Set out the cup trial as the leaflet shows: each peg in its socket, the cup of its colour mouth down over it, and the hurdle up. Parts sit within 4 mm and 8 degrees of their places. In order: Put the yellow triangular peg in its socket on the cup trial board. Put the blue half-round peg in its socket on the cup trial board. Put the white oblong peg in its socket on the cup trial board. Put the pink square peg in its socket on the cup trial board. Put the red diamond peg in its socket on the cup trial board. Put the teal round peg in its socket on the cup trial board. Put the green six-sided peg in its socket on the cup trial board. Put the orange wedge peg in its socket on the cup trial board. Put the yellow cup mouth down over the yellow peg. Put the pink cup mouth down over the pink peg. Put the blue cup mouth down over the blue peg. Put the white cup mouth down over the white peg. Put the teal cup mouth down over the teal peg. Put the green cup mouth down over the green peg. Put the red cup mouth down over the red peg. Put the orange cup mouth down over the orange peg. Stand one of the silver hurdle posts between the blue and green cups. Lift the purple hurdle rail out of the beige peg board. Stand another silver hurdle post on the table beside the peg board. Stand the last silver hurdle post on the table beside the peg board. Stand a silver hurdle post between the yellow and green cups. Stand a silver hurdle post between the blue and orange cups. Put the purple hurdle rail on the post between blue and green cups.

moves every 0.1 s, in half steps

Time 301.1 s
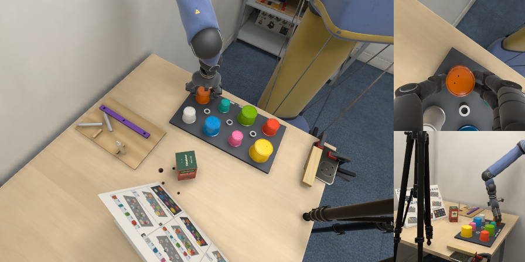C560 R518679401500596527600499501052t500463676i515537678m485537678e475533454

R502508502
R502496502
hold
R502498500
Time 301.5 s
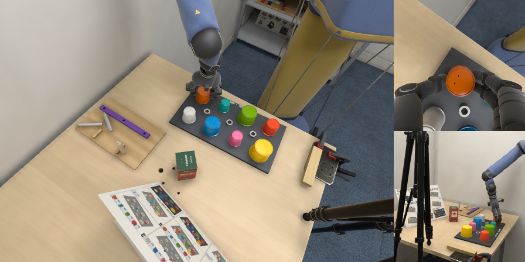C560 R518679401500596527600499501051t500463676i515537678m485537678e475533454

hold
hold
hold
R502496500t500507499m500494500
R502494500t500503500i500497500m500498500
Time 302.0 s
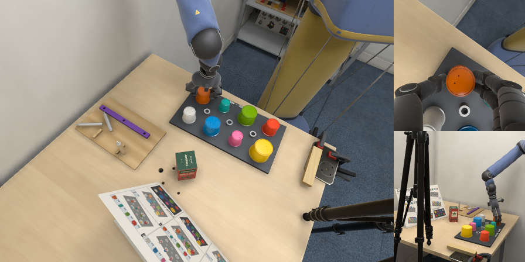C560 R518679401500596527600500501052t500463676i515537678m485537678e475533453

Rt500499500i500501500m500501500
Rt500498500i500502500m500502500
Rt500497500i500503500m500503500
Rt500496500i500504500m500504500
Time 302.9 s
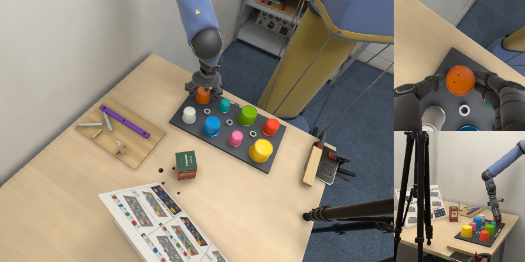C560 R518679401500596527600499501064t500456676i515543678m485543678e475533454

R502482502
R500464500
R490438492498502500500e505484532
R478420478498508500500t500504500i500496500m500495500
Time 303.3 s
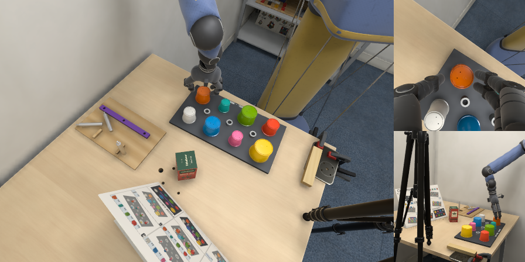C560 R516669399500597526600500500064t500456676i515543678m485543678e476531459

R449432453496516500500t500512500i500488500m500488500
R423456430494522498500m500488500
R410472420492526498500t500512500i500488500m500487500
R406478416490528500500t500512500i500488500m500488500
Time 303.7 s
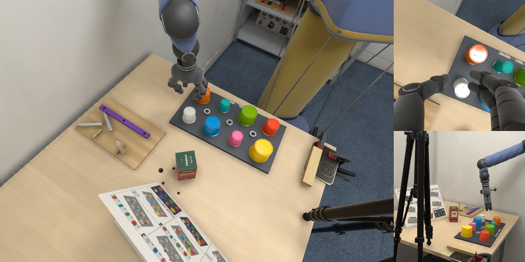C560 R498660384506598520598497482037t500469677i515530678m485529678e477529462

R410480418490526500500t500502500i500499500m500498500
R410480418490526502500t500505498i500496499m500495498
R410480420490526504500t500501500i500500501m500499500
R410480420490526504500t500504499i500496499m500496499
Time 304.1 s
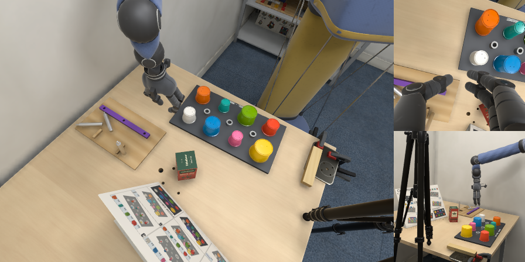C560 R478656365509599511593496463028t500475676i515526678m485524678e476530456

R410480420488526504500t500506499i500495499m500495499
R410480420488526504500t500501501i500497500m500498500
R410480420490528504500t500500501i500499500
R410482420490528506500t500503500i500497500m500497500
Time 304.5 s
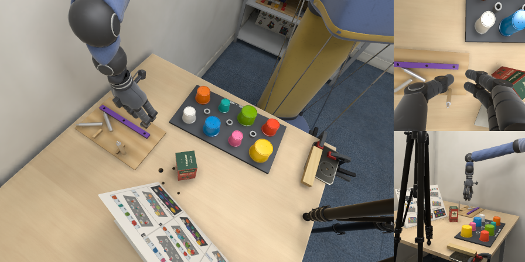C560 R457652346510599502583493444023t500477676i515522678m485521678e475531445

R414488422490526506500t500501500i500500501m500500501
R421494428490522506500t500499500
R439506445492518506500
R459516467496512506500m500501500
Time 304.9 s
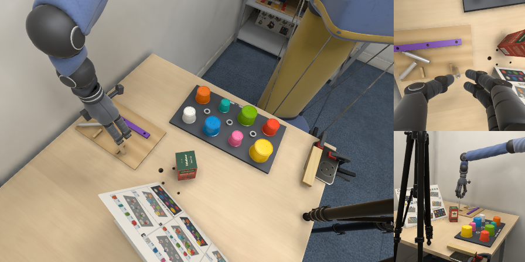C560 R441653332507600496573491432022t500477676i515522678m485521678e474532433

R482516484498506506500
R496512496498502504500
R502506502
hold
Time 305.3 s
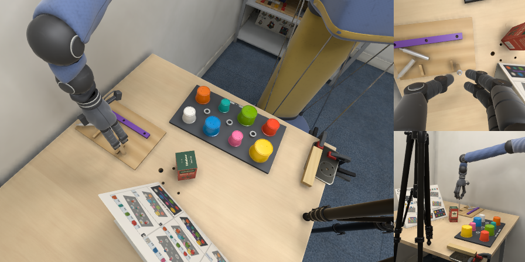C560 R440656330506600495572492431023t500476676i515522679m485522678e474533430

hold
R502498502
hold
hold
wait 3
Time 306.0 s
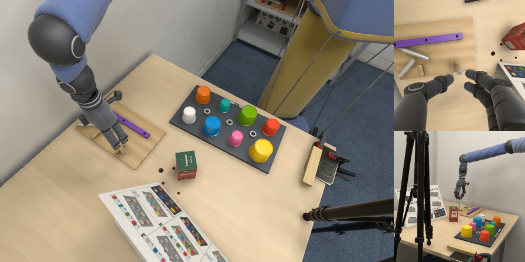C560 R440656330505600495572492431023t500476676i515522679m485522678e474533430

R504496502
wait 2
R502508504
R502522504
R504538504
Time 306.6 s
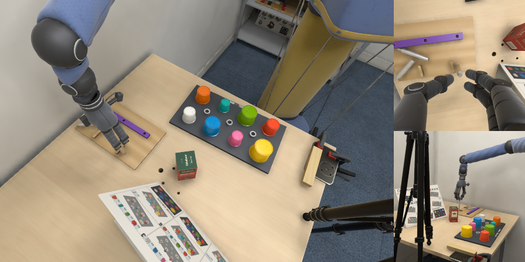C560 R440659331506600495572492431023t500476676i515522679m485522678e474533429

R504548506t500503501i500495500m500495500
R502546506t500504501i500494500
R502538504t500505500i500494499m500495500
R502524502t500506500i500494500m500494500
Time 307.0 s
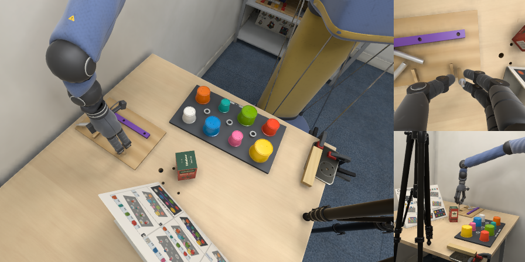C560 R440670331506600495572492431015t500480677i515517678m485517678e475535426

R502512502t500506500i500494500m500495500
Rt500505500i500495500m500494500
R502498502t500506500i500494500m500494500
Rt500502499i500498499m500499499
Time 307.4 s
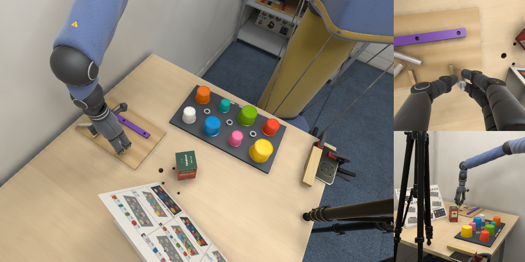C560 R440672331506600495572492431004t500485677i515512679m485512679e475536425

Rt500504498i500497498m500498498
Rt500507496i500495497m500495497
Rt500508496i500494497m500494497
R504494502m500494498
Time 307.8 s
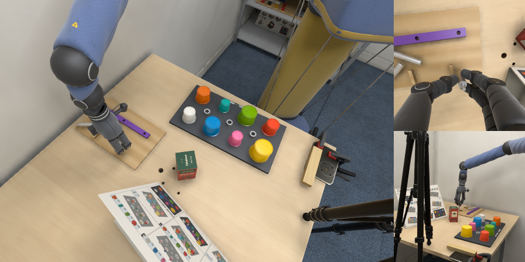C560 R440672331505600495572492431002t500487676i515511678m485511677e475536425

R504484502
R506468504t500504499i500496499m500497500
R522440510m500498499
R542420515
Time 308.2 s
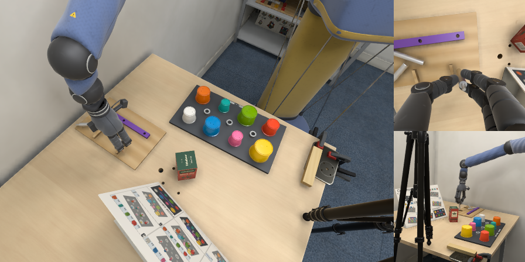C560 R442666332505600494572492431002t500487676i515512678m485510678e474534430

R573426529t500505498m500497499
R601448536t500506498i500495498m500496499
R615466542t500506497
R617480544t500507497i500494498m500496498
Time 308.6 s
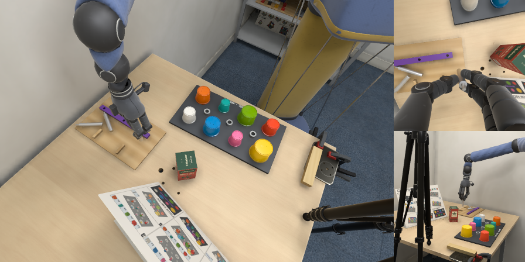C560 R461653339504600494572493431001t500487676i515512678m485510678e474529444

R617488542i500493498m500495498
R619492544
R621494546502500496500
R621492546
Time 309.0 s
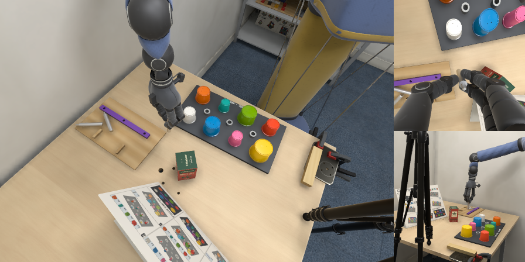C560 R487652348504600494572493431001t500488676i515511678m485510677e475526453

R619492544
R621494546
R621494544
R619496544
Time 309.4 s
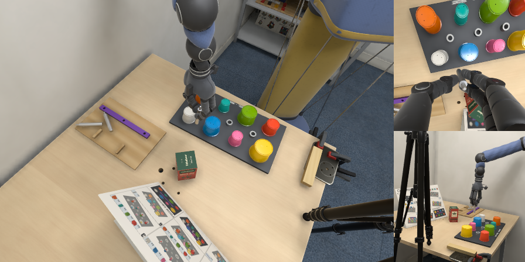C560 R513651358504600494572493431001t500488676i515511678m485510677e476525456

R619500544
R619510544
R607526540i500494498
R591540534t500505498i500495498m500497499
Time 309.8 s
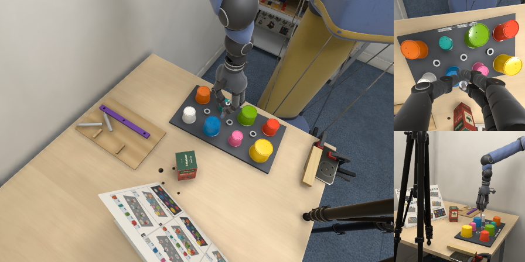C560 R538654367505600494572493431001t500488676i515511678m485510677e475526451

R560546523t500506498i500494498m500496499
R530544513t500507497i500494497m500495498
R512530508
R506514504i500493497
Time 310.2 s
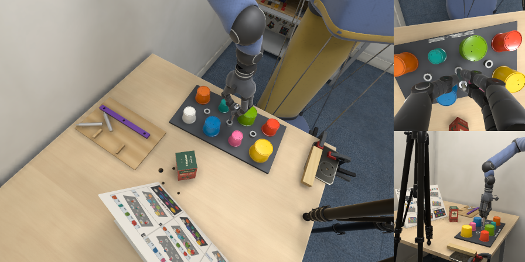C560 R547664370505600495572493431001t500487676i515511678m485510678e474530443

R504506502t500506498i500494498m500496499
Rt500505498i500495498m500497499
R502498502
Re502516516
R502498502
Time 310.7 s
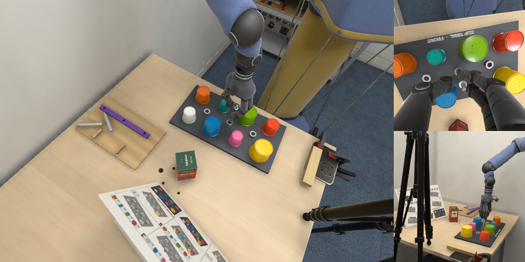C560 R547665370506600495572492431001t500487676i515511678m485510678e474530443

R502498502e502518514
Re502516514
hold
Re500518516
Re502516514
Re500522518
Re502520516
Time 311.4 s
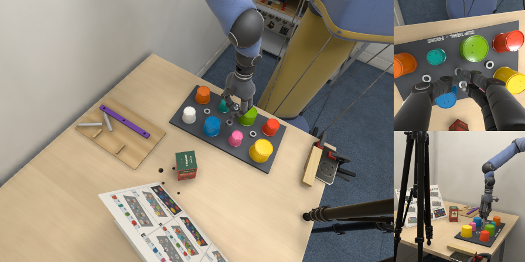C560 R547665370506600495572492431001t500487676i515511678m485510678e474530443

Re502518514
Re502518514
Re502518514
hold
R500498500
R496498498498500498500
R494498496
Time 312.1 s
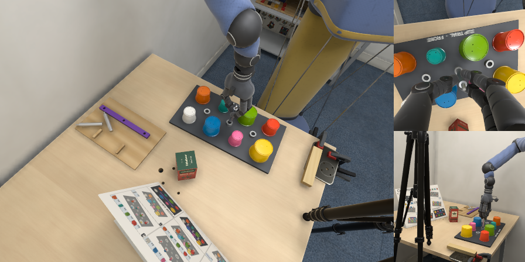C560 R546665370507600494572491431001t500487676i515511678m485510678e474530444

R496502498498502498500
R500506498
R500508500
R502508502
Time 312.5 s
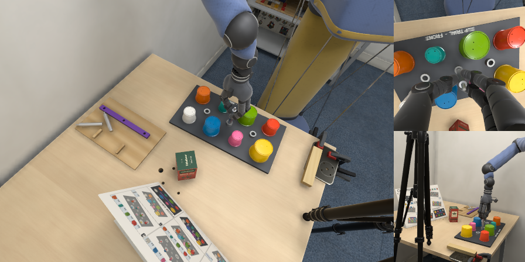C560 R545667369507600494572490431001t500487676i515511678m485510678e474530444

R502508502
R502508502
R502508502
R502508502
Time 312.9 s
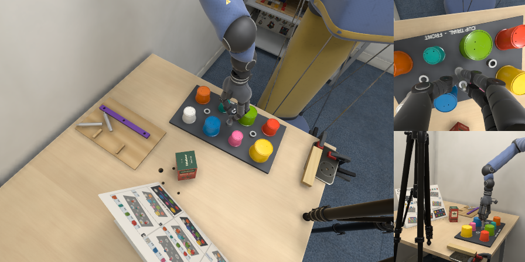C560 R545670369507600493572490431001t500487676i515511678m485510678e474530443

R502508502
R502506502
R502506502
R502504502
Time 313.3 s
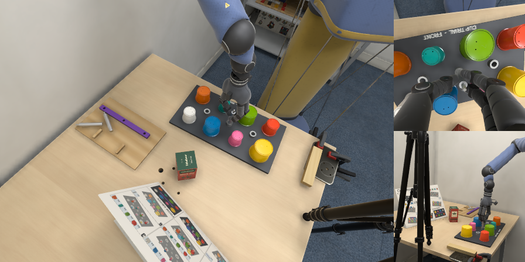C560 R546672369507600493572490431000t500488676i515511678m485510678e474531442

R502494502t500506497i500494498m500496498
Rt500506498
hold
R502498500
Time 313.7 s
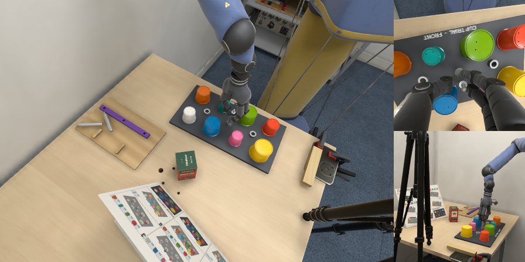C560 R545671369507600493572490431000t500488676i515511678m485510677e474531442

hold
hold
Rt500505498i500495498m500497499
R502494502t500501499i500499499m500501500
Rt500493500i500507500m500508500
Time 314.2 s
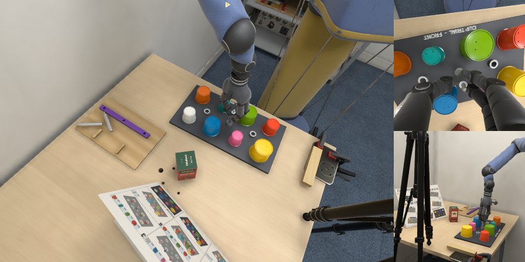C560 R545671369507600493572490431002t500487676i515512678m485511678e474531442

Rt500491500i500509500m500510500
Rt500490500i500510500m500510500
Rt500495500i500506500
Ri500502500m500502500
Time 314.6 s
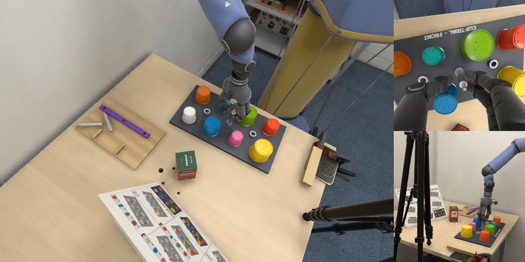C560 R546671369507600493572490431021t500477676i515521678m485521678e474531442

hold
hold
R502482502t500501500
R502464502500498500500t500495500i500505500m500505500
R498434500t500492500i500508500m500508500
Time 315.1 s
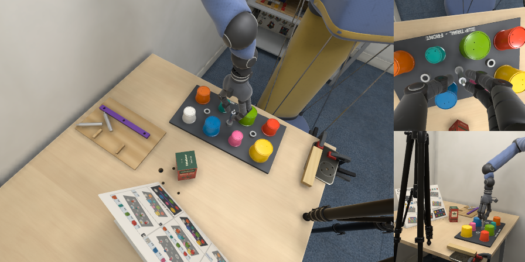C560 R545666369508599493572490432025t500475676i515523678m485523678e474529444

R486416500500492500500
R444438499502472502500
R402474498502454502500
R382502496502446502500e507484548
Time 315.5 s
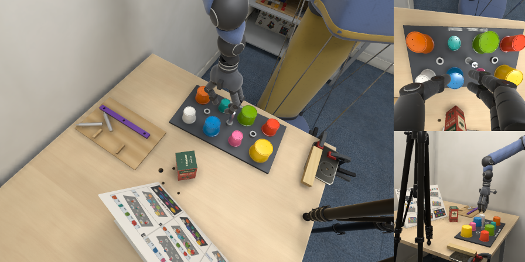C560 R529655369508600496587491452037t500470676i515529678m485529678e476524456

R378516496502444504500e505494530
R382520496500446504500e504494512
R382520498500446504500e502496506
R384516498500444506500e500500500
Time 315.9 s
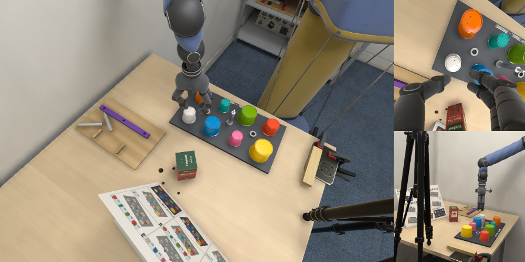C560 R502660368507600500599493492037t500470676i515529678m485529678e477522460

R382518496498444506500
R384520498498446504500
R384518498498446506500
R382520498498444506500
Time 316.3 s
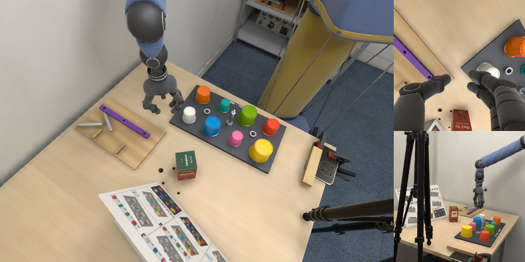C560 R476665367505600502594495534037t500470676i515529678m485529678e476522458

R384520496498444506500
R382520498496444506500e495516474
R386520498496446504500e495518470
R392524498496448504500e493518466
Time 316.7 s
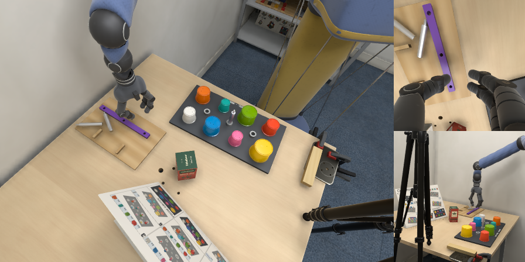C560 R449671366503600501571497570037t500470676i515529678m485529678e475524453

R400530498496454506500
R428532497496466506500
R456532501498478504500
R482522500498490502500
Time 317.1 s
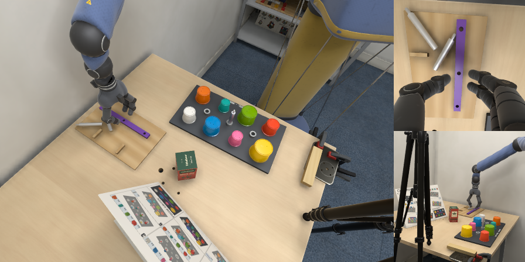C560 R434678366501600500553499585037t500470676i515529678m485529678e475527446

R496514502
R502506502
R504500500500500502500
hold
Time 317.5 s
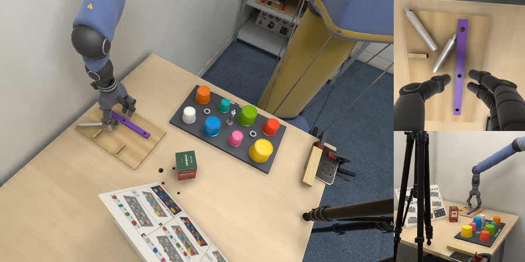C560 R434680366500600500553500585037t500470676i515529678m485529678e474528445

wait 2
R502496502
hold
R502500502
R502506500
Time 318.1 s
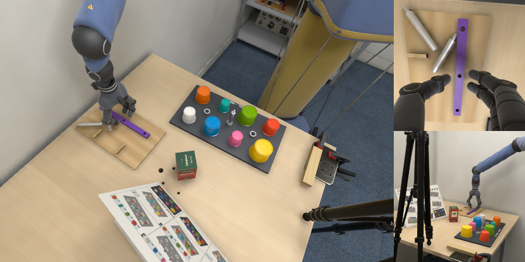C560 R434681366500600500553500585037t500470676i515529678m485529678e474528444

R502508500
R502508502t500502500i500498500m500498500
R502508502m500499500
R502506502m500498500
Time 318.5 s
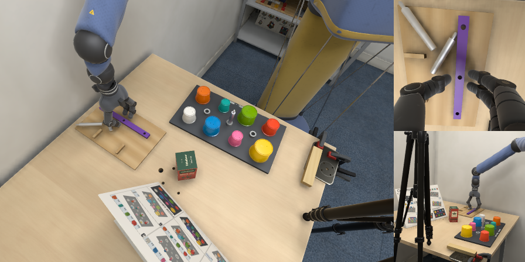C560 R434684366501600500553500585034t500471676i515527678m485528678e474529443

R502506502t500503500i500497500m500498500
R502506502t500500501i500499500m500499500
R502508502
R502508502t500499500i500501500
